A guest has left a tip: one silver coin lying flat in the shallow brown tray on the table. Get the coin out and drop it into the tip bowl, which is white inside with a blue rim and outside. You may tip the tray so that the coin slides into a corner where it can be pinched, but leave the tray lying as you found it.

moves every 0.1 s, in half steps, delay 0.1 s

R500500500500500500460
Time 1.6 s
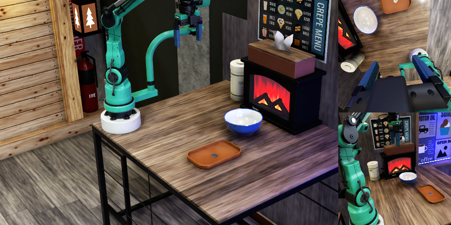C526 R509654693500600500417500444076

R504510490500500500460
R508526473500500500460
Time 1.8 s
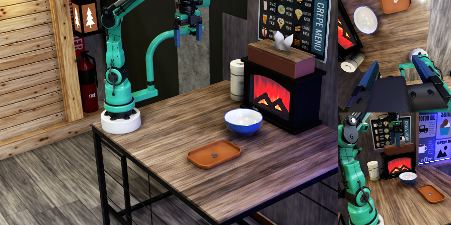C526 R509655693500600500417500444076

R515544456
R522560441500500500460
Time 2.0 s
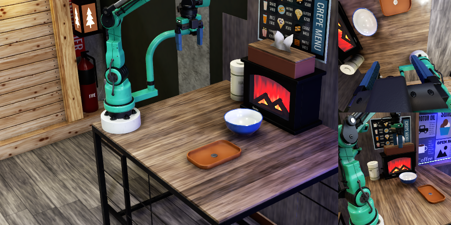C526 R510659688500600500417500444050

R523572431500500500481
R524578427
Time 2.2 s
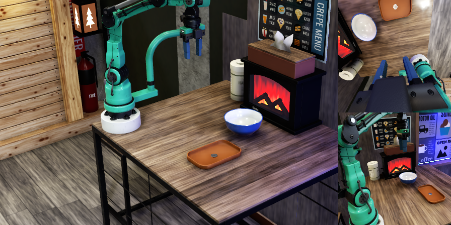C526 R513667681500600500417500444036

R524578429
R523580433
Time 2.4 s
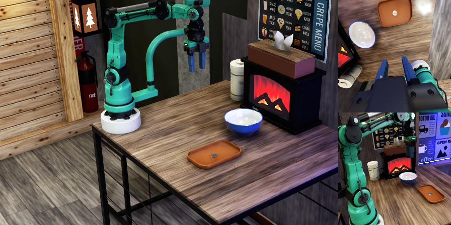C526 R516676673500600500417500444031

R523582435
R522582437
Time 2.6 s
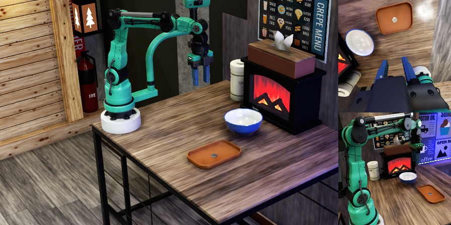C526 R518685666500600500417500444031

R521584443
R519592444
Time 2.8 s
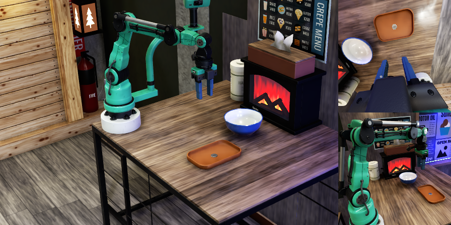C526 R521694659500600500417500444031

R516594450
R515594458
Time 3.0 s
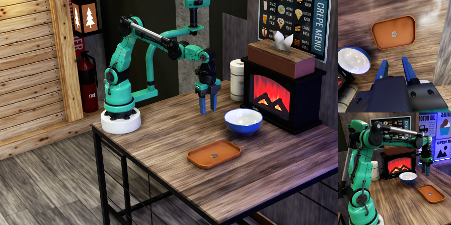C526 R522705654500600500417500444031

R514592466
R508588475
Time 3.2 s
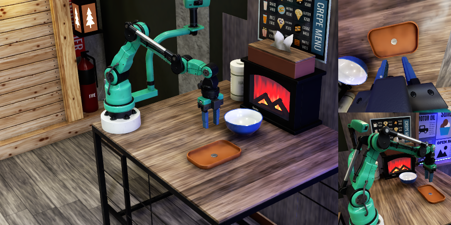C526 R524715650500600500417500444031

R505574485
R503552494
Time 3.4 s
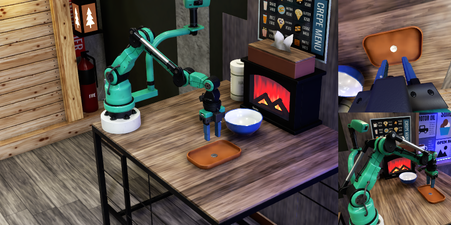C526 R525723648500600500417500444031

R502530498
R500516500
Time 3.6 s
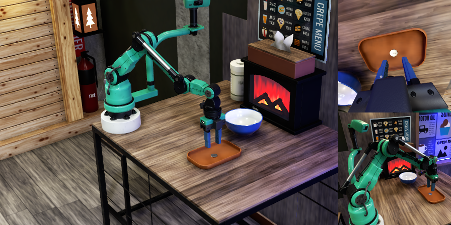C526 R525727648500600500417500444031

R500504500
hold
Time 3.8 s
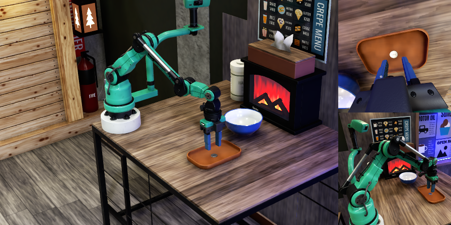C526 R525728648500600500417500444031

hold
R500502500
R502512500
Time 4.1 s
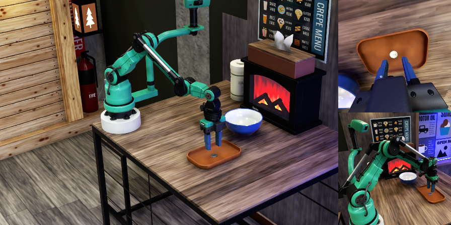C526 R525728648500600500417500444031

R504522501
R502526500
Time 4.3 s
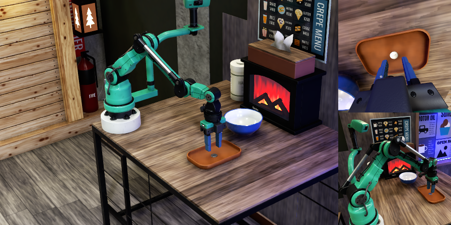C526 R525730648500600500417500444031

R500524500
R500520500
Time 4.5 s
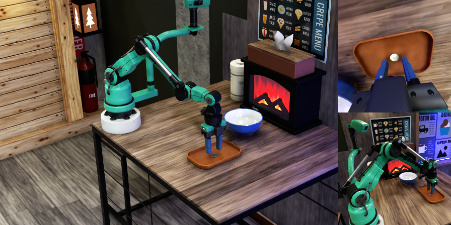C526 R525733648500600500417500444031

R502516500
R502512500
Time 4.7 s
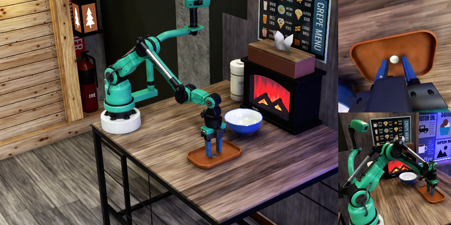C526 R525735648500600500417500444031

R500508500
hold
